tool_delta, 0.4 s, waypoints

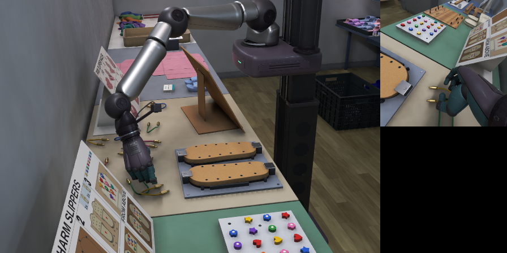R -134 631 1021, 26 94 23, 21 18 -96, 12, tips 17 28 106, 18 66 107, 6 43 74, -10 40 66, -22 39 60. Base. Camera 689, -2 42 91, 100 4 0

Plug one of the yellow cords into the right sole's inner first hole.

R505518566502499495501t500500500i500500500m500500500r500500500l500500500 B500500500
